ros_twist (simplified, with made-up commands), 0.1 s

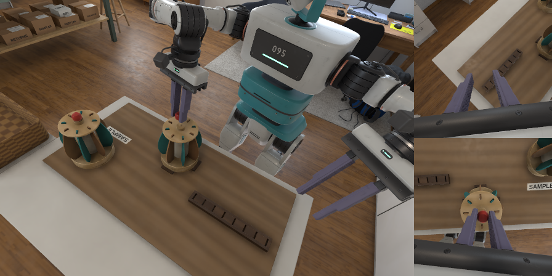R 487 -83 225, 9 0 -100, 4 -100 0, 24. L 481 324 281, 52 -25 -81, -44 -90 0, 44. Base. Camera 792 270 656, -53 -41 -75, -70 70 11

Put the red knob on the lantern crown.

right_twist: {linear: {x: -0.003, y: 0.004, z: -0.055}, angular: {x: 0.03, y: -0.03, z: 0.10}}
right_gripper: {position: 0.000}
left_twist: {linear: {x: 0.000, y: 0.000, z: 0.000}, angular: {x: 0.00, y: 0.00, z: 0.00}}
left_gripper: {position: 0.044}
cmd_vel: {linear: {x: 0.000, y: 0.000}, angular: {z: 0.00}}
